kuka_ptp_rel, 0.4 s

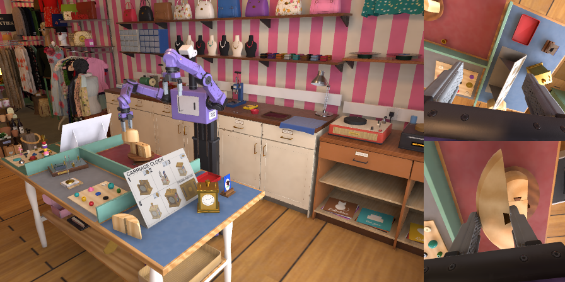R joints 123 48 57 96 -40 -98 -15, 529 -256 262, 0 -1 -100, -100 9 0, 47. L joints 141 0 17 28 51 -151 70, 568 205 567, 0 0 -100, 0 100 0, 94. Torso joints 792. Base. Camera 2023 1344 934, -80 -48 -35, -51 86 -2

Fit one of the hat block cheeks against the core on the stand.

R: PTP_REL {A1 -2.42, A2 -3.94, A3 -0.25, A4 -0.16, A5 -1.88, A6 4.26, A7 3.38}
R: GRIP(36.8)
L: PTP_REL {A1 0.21, A2 -0.03, A3 -0.05, A4 0.37, A5 -0.25, A6 0.41, A7 -0.25}
